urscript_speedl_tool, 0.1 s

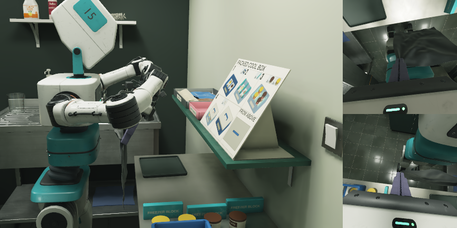R -167 385 1147, -47 88 -7, -14 0 99, 2. L -197 384 1376, -47 88 -6, 13 0 -99, 2. Base. Camera 673, 0 24 97, 100 -1 0

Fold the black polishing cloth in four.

speedl(in_tool([-0.012, -0.003, 0.028, 0.00, 0.00, 0.00]), a=5) # right
rq_move(251) # right
speedl(in_tool([0.016, 0.002, 0.031, 0.00, 0.00, 0.00]), a=5) # left
rq_move(255) # left
set_base([0.000, 0.000, 0.00])
